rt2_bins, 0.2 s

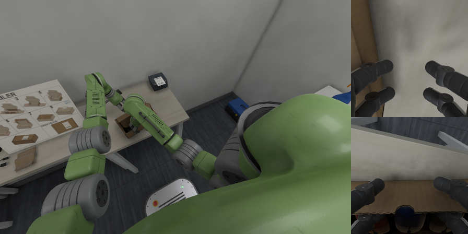R 521 -22 832, 19 4 -98, -24 97 -1, 56, tips 18 -36 146, 18 36 146, -18 36 147, -18 -36 146. L 704 28 854, 13 -24 -96, 97 23 7, 37, tips 19 26 146, 18 -27 147, -18 -26 146, -18 26 146. Base. Camera 98 -33 1481, 49 -26 -83, -46 -89 0

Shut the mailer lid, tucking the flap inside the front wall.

0 128 128 128 128 128 128 141 128 128 128 128 128 128 128 128 128 128 128 128 110 129 148 128 128 128 182 128 128 128 128 128 128 128 128 128 128 128 128 128 128 128
